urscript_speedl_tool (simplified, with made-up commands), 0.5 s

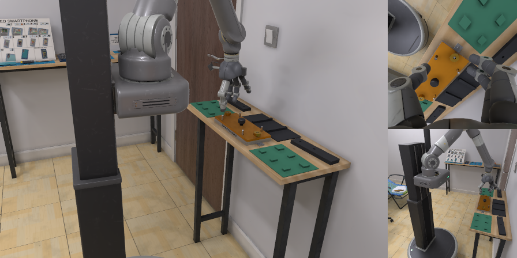R 167 483 1393, 5 100 4, 52 -6 85, 86, tips 0 -64 176, 30 46 178, 0 45 178, -30 125 157. Base. Camera 1427, 1 40 91, 100 -3 0

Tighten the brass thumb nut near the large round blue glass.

speedl(in_tool([0.009, -0.069, -0.054, -0.04, -0.05, -0.71]), a=5)
rq_move(137)
set_thumb([0.000, 0.007, 0.000])
set_index([0.000, 0.000, 0.000])
set_middle([0.000, 0.000, 0.000])
set_ring([0.000, 0.000, 0.000])
set_base([0.000, 0.000, 0.000])
